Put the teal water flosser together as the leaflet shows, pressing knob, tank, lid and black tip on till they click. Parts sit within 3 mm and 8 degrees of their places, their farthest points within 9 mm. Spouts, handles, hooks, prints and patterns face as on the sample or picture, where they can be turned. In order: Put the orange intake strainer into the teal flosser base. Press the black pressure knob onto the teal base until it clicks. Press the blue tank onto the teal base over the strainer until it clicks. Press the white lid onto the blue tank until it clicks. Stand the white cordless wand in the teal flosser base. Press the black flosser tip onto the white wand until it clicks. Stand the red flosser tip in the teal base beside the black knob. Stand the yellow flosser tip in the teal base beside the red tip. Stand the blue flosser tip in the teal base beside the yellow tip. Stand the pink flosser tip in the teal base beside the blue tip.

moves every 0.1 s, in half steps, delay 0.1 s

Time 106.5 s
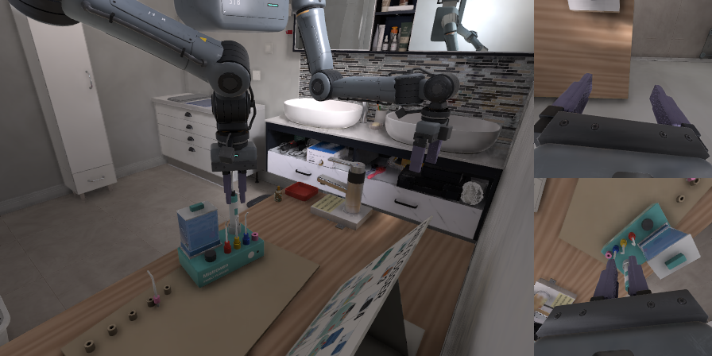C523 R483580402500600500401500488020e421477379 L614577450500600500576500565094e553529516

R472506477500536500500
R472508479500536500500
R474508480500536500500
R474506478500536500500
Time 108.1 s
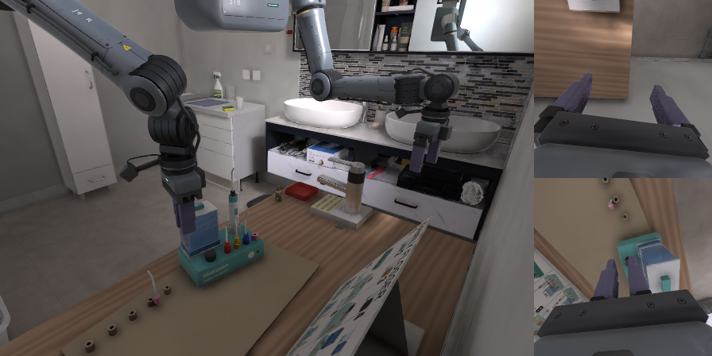C523 R458586383500600500448500585020e399471386 L614577450500600500576500565094e553530516

R472506479500536500500
R472506479498536500500
R472506477498536500500
R474506478500536500500
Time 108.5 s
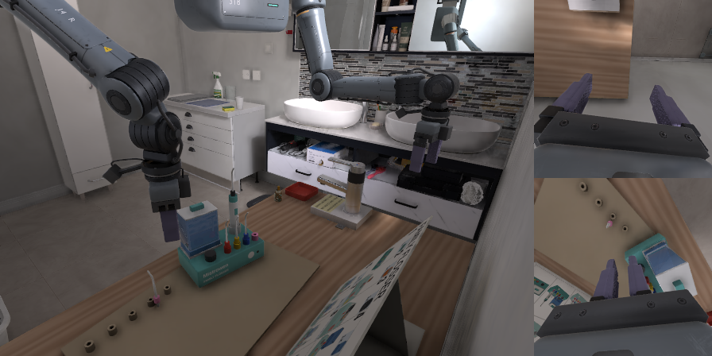C523 R451588378500600500477500597020e395470388 L614577450500600500576500565094e553530516

R474506478500536500500
R472508479500536500500
R474508482500536500500e496490500
R476510482500536500500e498494500
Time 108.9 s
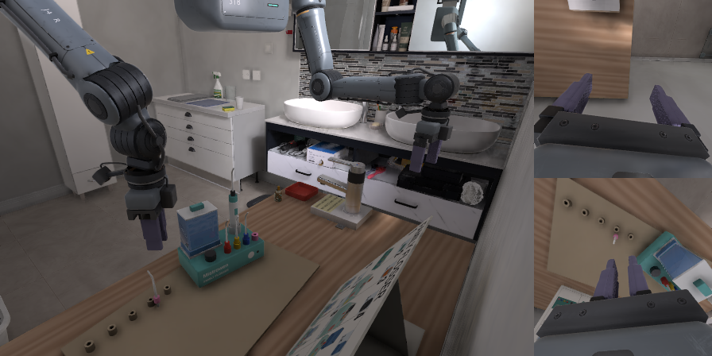C523 R446589374500600500502500600020e393469389 L614577450500600500576500565094e553529516

R484516484500536500500
R488526492500534500500
R496530498500530500500
R498530500500524500500
